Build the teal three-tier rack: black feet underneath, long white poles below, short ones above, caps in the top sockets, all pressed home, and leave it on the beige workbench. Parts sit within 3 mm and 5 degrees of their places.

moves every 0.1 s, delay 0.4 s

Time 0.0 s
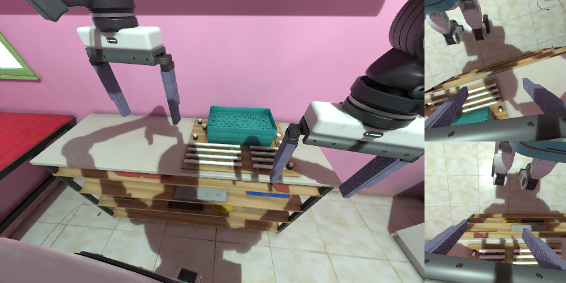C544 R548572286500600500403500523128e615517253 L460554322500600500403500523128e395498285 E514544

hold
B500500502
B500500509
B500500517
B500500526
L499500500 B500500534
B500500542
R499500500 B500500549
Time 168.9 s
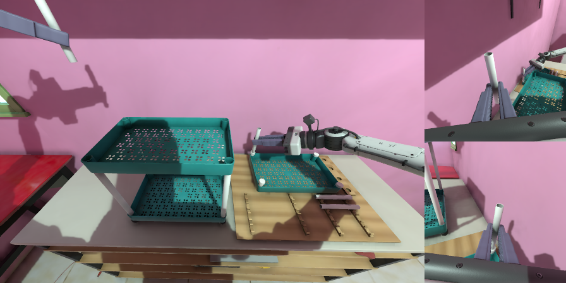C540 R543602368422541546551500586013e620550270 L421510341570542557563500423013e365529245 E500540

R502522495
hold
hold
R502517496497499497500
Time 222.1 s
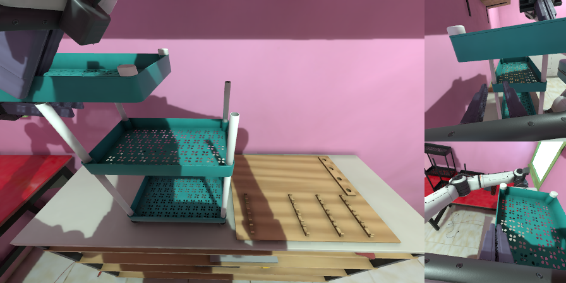C540 R431521297423564502502499600002e555491280 L409546333596521516517499401036e367544252 E500540

R500511499500499498500
R500513500500499497500
R500513500
R500515499500500497500
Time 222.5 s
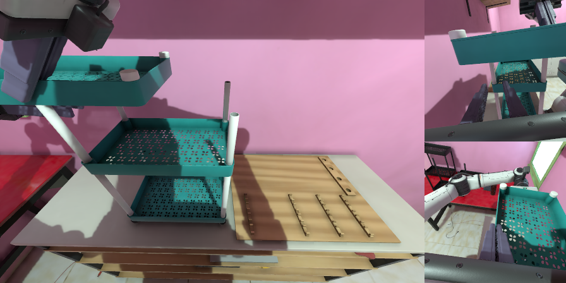C540 R431522297423564502502499600002e555492281 L409546333596521516517499401036e367544252 E500540

R500515499499500497500
R500514500
R501517499499500496500
R500518499
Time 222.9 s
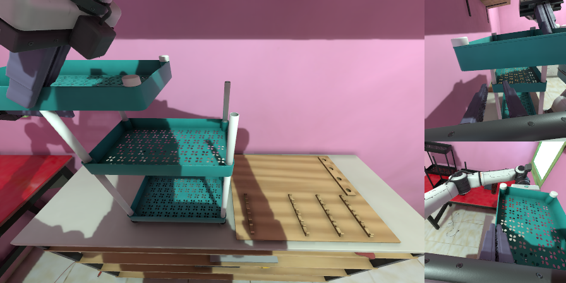C540 R431525297424565501501499600002e555492281 L409546333596521516517499401036e367544252 E500540

R501518499499499495500
R501519499
hold
hold
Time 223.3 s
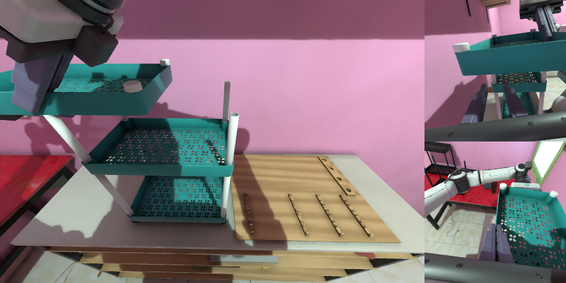C540 R431526297424565502502499600002e555493282 L409546333596521516517499401036e366544252 E500540

R500514499500500496500
R500509499500500497500
R500504500500500499500
R500499500
R502490500500500500500
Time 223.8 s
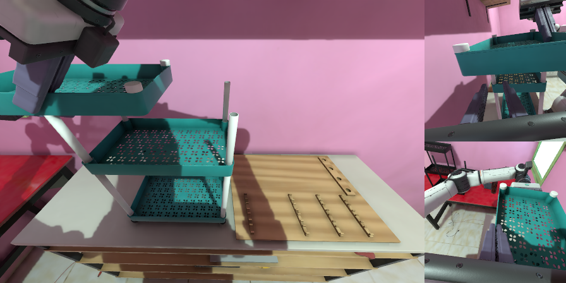C540 R431526297424565501501499600002e555493282 L409546333596521516517500401036e366544252 E500540

R505481499
R520481499
R535487499e532495495
R543492499e540498495
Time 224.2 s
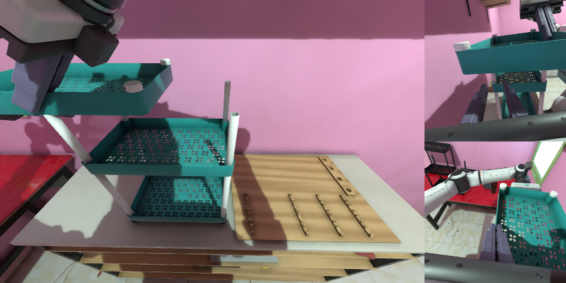C540 R431526297424565501502500600002e556492281 L409546333596521516517499401036e367544252 E500540

R545496498e542502495
R545497498e541505494
R544497498e539507493
R537503499e533509494
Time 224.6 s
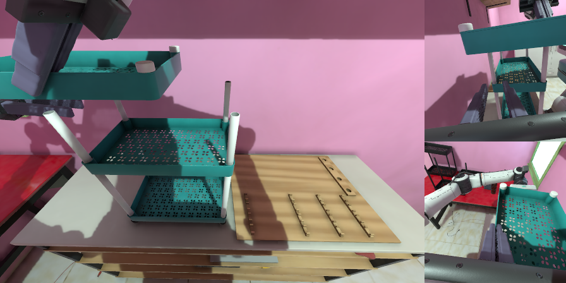C540 R442519296423564502502499600002e568491279 L409546333596521516517499401036e367544252 E500540

R528510499e526510496
R516515500e516508499
R506517500e508505500
R501511500
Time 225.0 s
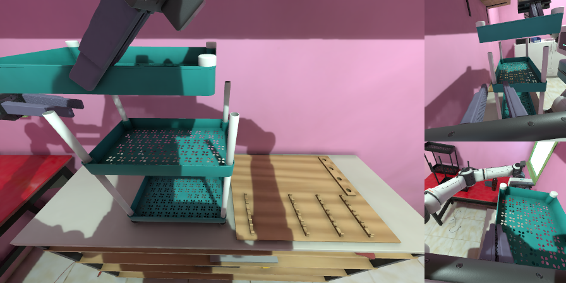C540 R461518296423564502502499600002e585494277 L409546333596521516517499401036e367544252 E500540

R499503500
hold
hold
R500501500
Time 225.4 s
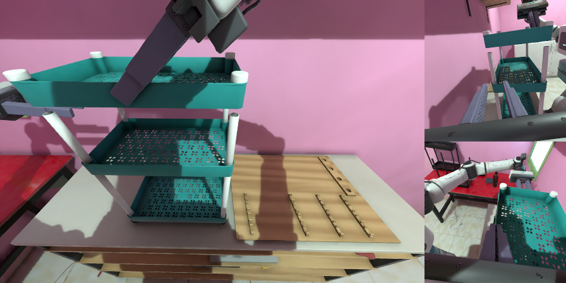C540 R468524295424565501501500600002e590497276 L409546333596521516517499401036e367544252 E500540

R500503500
R501504500
R501504500
R500504500
